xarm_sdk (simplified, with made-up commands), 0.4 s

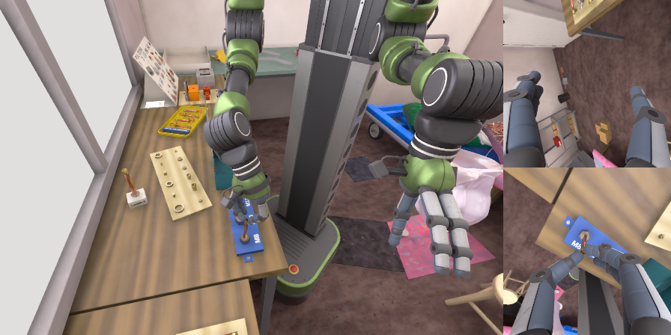R 420 73 118, 4 -7 -100, 7 -99 7, 7, tips 0 -14 146, 12 4 141, -12 16 146. L 380 389 272, 62 35 -71, -61 -35 -71, 126, tips 0 75 145, 12 -74 147, -12 -74 147. Base. Camera 697 317 601, -58 -49 -65, -65 76 1
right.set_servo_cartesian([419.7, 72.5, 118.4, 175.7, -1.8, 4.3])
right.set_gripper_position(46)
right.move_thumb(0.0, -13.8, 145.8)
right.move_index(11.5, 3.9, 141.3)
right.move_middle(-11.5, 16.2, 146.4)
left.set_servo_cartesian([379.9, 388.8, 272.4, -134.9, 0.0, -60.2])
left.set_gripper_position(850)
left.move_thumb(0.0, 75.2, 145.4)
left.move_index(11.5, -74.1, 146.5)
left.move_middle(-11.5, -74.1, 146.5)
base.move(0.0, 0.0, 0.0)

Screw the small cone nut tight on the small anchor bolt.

right.set_servo_cartesian([419.6, 68.5, 117.8, 175.7, -1.7, 4.4])
right.set_gripper_position(0)
right.move_thumb(0.0, 1.8, 139.6)
right.move_index(11.5, -15.5, 129.7)
right.move_middle(-11.5, 16.1, 146.4)
left.set_servo_cartesian([379.5, 388.8, 272.5, -134.8, 0.0, -60.2])
